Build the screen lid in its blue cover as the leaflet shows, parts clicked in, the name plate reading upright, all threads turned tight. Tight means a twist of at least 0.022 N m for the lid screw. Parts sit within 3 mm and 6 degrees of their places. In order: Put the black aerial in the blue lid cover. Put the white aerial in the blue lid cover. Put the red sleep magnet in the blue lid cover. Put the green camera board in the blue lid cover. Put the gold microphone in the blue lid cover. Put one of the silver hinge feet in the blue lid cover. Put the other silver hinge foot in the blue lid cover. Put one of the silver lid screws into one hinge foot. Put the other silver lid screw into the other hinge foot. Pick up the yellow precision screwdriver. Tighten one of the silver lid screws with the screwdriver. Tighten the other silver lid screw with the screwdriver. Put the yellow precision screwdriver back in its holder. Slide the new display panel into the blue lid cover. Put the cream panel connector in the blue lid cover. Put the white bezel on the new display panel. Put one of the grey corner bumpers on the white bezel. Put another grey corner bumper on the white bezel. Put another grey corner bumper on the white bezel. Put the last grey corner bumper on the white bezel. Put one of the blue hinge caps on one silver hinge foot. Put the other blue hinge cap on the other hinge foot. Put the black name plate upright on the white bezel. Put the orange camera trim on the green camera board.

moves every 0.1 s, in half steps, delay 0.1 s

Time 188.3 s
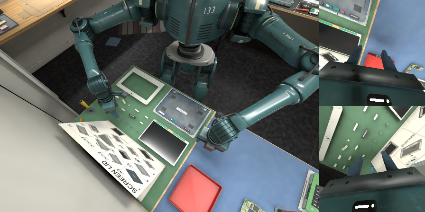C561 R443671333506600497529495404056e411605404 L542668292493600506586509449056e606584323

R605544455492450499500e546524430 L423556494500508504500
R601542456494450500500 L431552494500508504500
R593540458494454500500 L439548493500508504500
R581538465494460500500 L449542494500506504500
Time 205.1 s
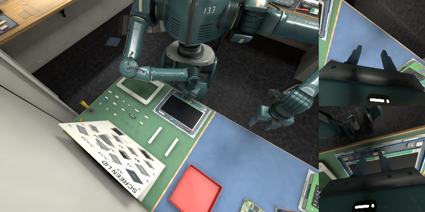C561 R534695369497600502580503440038e459630370 L604660310500600500596500471056e658592361

R388492553510492495500
R388496553506486481500
R388498553504484472500
R388498553501484468500
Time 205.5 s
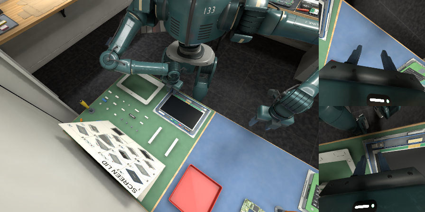C561 R508693381500600509583505445034e435625381 L604660310500600500596500471056e658592361

R388500553500490474500
R388500553497500482500
R388500551492518495500
R388500551489534507500
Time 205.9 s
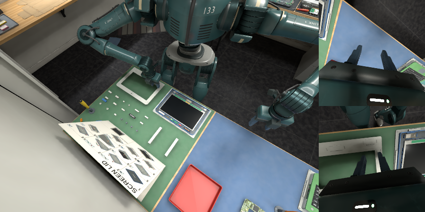C561 R484693392519598509586488451034e409613415 L604660310500600500596500471056e658592361

R388502553485542515500
R388502553485542517500
R392502553491526515500
R398500549497506514500
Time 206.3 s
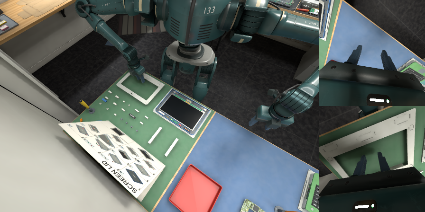C561 R461693403512599494570487430034e405601450 L604660310500600500596500471056e658592361

R411500541505488514500
R427500534511476511500
R446502525513476507500
R463502517508482505500
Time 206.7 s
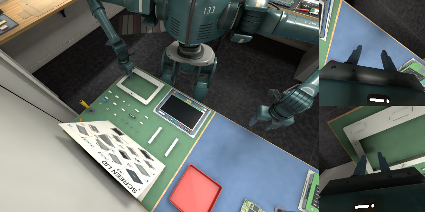C561 R441693412503600496575495434034e410592466 L604660310500600500596500471056e658592361

R481500508504490504500
hold
R500500500
hold
